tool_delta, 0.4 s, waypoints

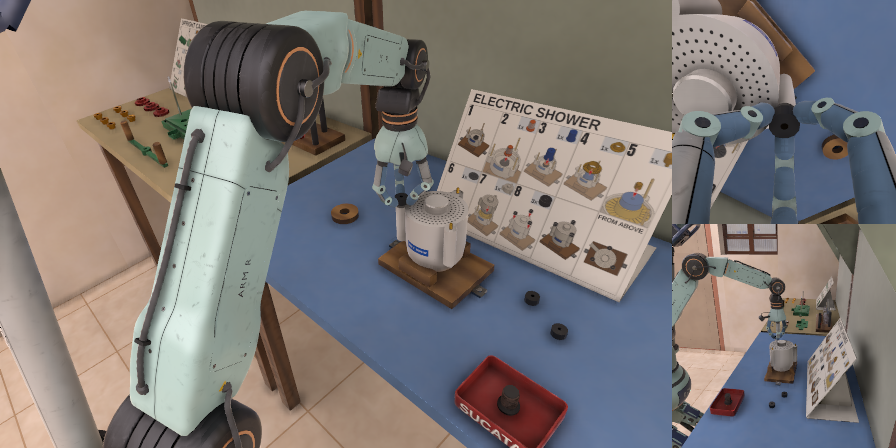R 72 487 714, 0 100 0, -86 0 52, 19, tips 0 -18 145, 16 8 145, -15 9 145. Camera 658, -6 60 80, 99 11 0

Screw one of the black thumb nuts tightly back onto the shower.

R500500499500500600485t500518491i476488485m522486485
